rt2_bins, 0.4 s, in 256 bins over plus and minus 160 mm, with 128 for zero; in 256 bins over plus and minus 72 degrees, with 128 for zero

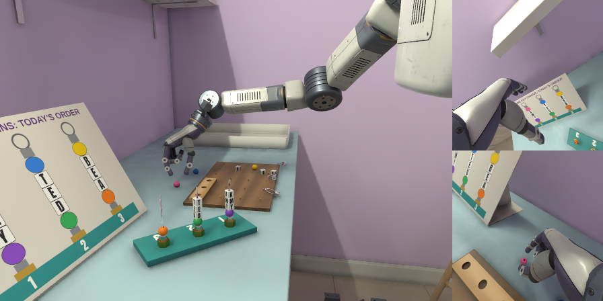R 619 -339 49, -10 34 -94, 96 28 0, 16, tips 15 25 124, 15 69 125, 6 43 74, -10 40 66, -21 39 59. L 625 -19 495, 0 0 -100, -100 0 0, 96, tips 15 12 123, 21 -106 124, 4 -106 125, -13 -107 122, -28 -104 102. Camera 281 565 364, 21 -94 -26, -98 -21 -2

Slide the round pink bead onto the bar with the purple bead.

0 133 122 120 128 129 125 210 128 128 128 128 128 128 128 128 128 128 128 128 128 128 128 128 128 128 128 128 128 0 128 128 128 128 128 128 128 128 128 128 128 128 128 128 128
